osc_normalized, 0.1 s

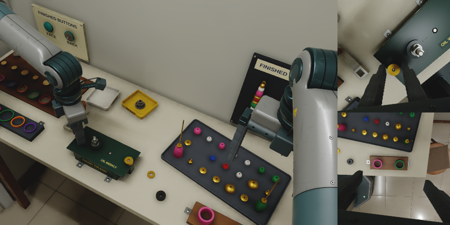R 523 -475 292, 0 0 -100, 0 -100 0, 128. L 477 28 58, 0 0 -100, -48 -88 0, 33. Camera 136 -456 822, 57 32 -76, 55 -83 7

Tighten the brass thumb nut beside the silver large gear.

[0.000, 0.000, 0.000, 0.000, 0.000, 0.000, -1.00, 0.000, 0.000, 0.000, 0.002, -0.001, 0.347, 0.49]
